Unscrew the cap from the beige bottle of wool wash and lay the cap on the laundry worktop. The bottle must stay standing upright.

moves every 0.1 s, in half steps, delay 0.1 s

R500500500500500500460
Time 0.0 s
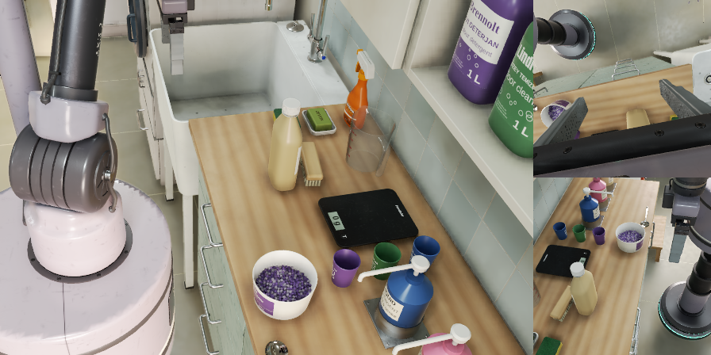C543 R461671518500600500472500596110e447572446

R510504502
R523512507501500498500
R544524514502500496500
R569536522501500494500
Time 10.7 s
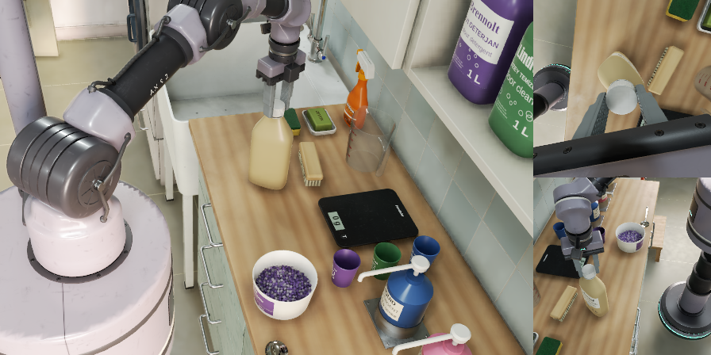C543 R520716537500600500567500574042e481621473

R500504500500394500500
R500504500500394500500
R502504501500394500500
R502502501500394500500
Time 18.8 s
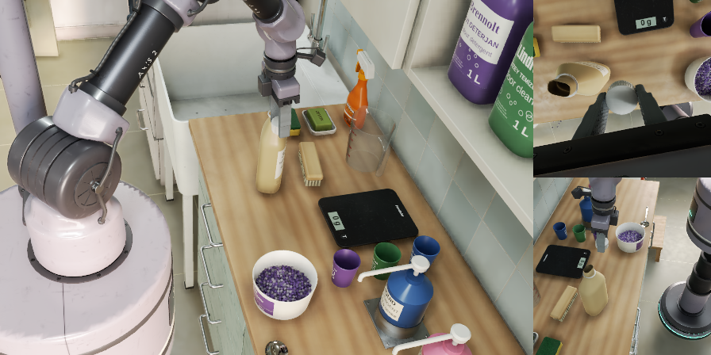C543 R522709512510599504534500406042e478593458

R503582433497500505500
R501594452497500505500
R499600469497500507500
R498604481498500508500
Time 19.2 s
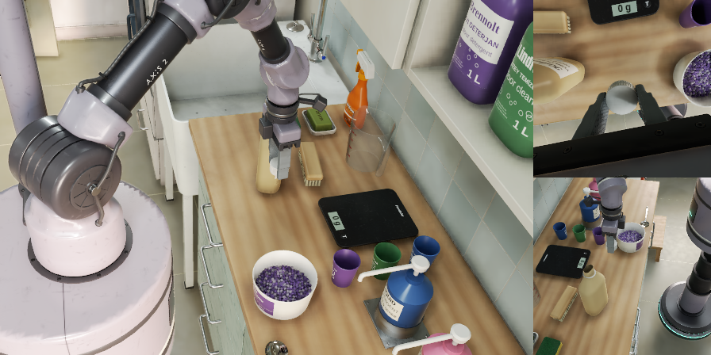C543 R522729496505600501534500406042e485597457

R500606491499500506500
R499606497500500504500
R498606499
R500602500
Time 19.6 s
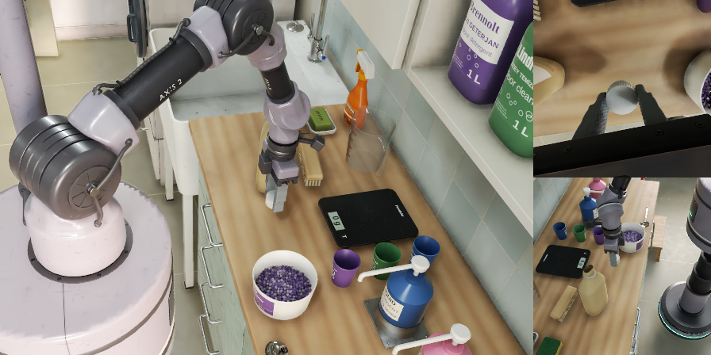C543 R522753494499600499534500406042e493615462

R501586503
R501568503
R500546500
R500526500
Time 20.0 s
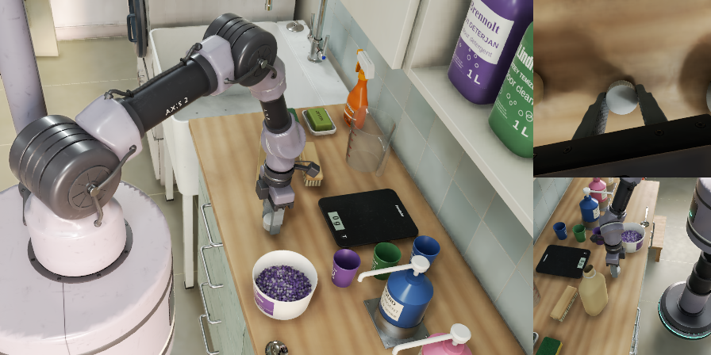C543 R522771494499600500534500406042e496632465

R501516503
R499514502
R500510500
R500510500
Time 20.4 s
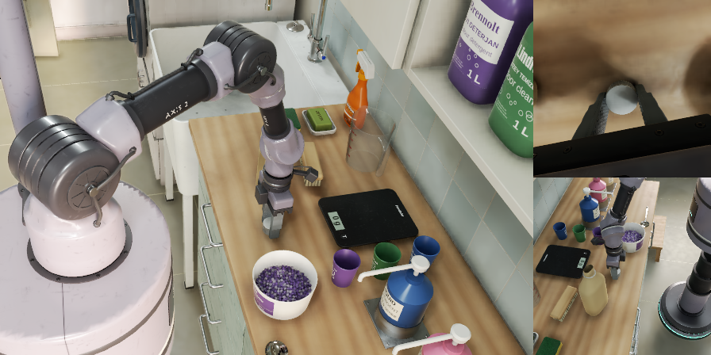C543 R522774494500600500534500406042e496636466

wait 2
R500506500
R500504500500500500521
R500502500
hold
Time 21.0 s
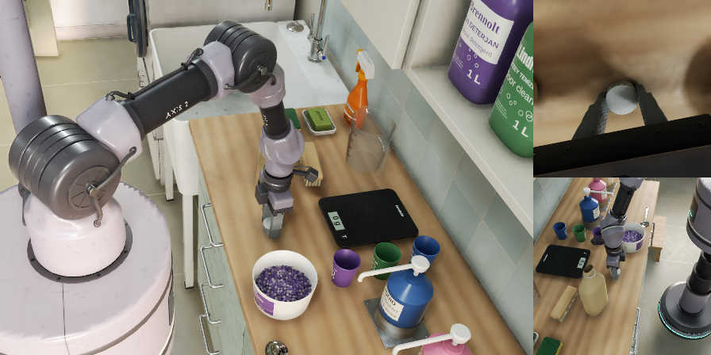C543 R522774494500600500534500406042e496636466

hold
hold
hold
R500498500500500500522
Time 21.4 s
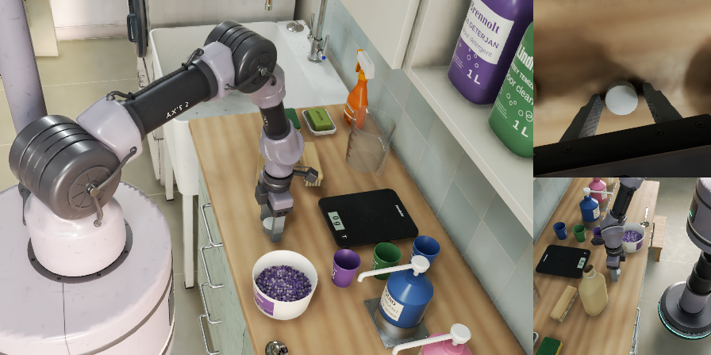C543 R522774494500600500534500406063e496636466

R500484500
R500468500
R500444500
R500420500
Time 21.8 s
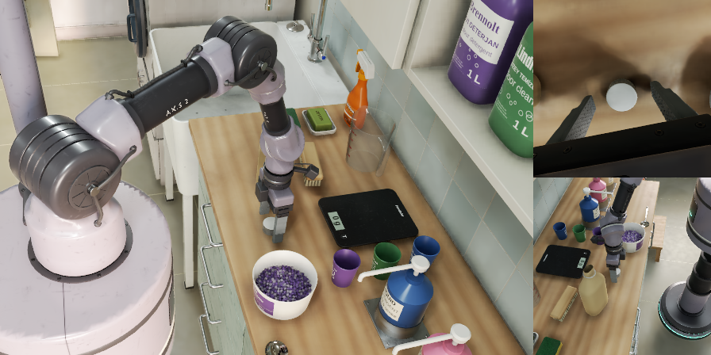C543 R522771494500600500534500406085e496632465

R500412500
R500416500
R500436500
R498458499
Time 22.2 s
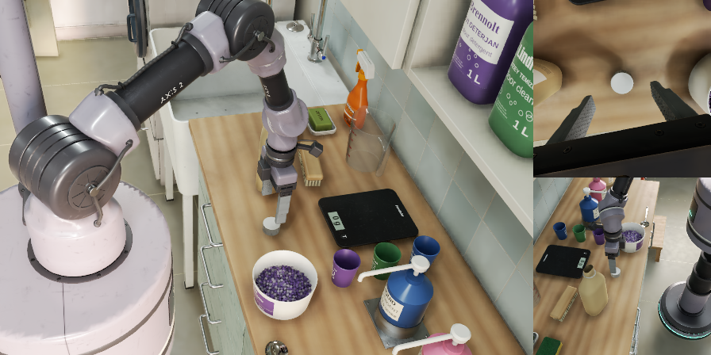C543 R522752494500600501534501406085e493616462

R500480500
R500494500
hold
hold
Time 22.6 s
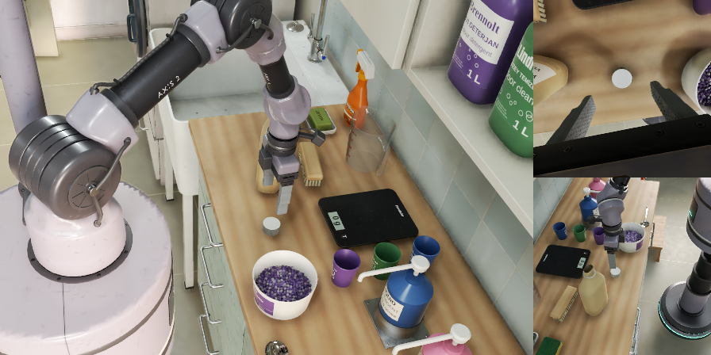C543 R522747494500600500534500406085e492612461

hold
hold
hold
hold
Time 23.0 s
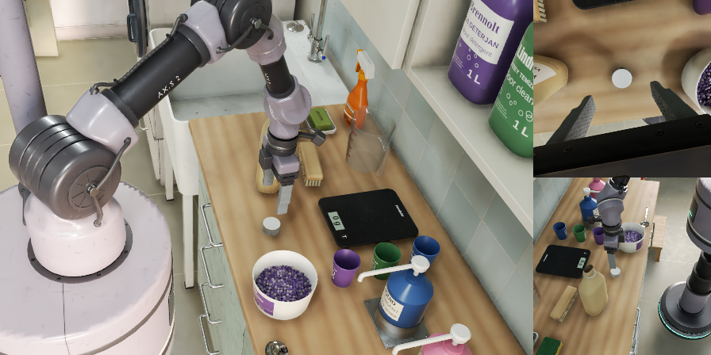C543 R522747494500600500534500406085e492612461

hold
hold
hold
hold
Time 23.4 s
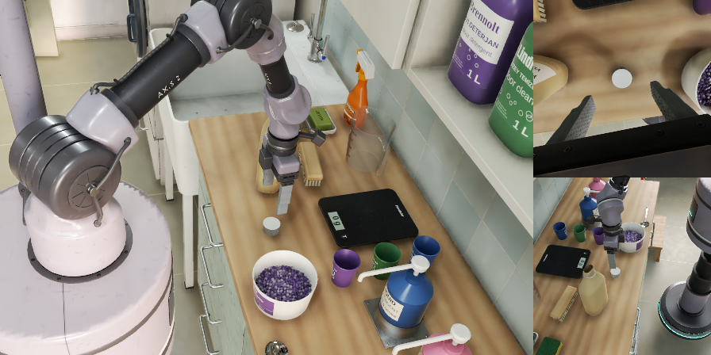C543 R522747494500600500534500406085e492612461

done
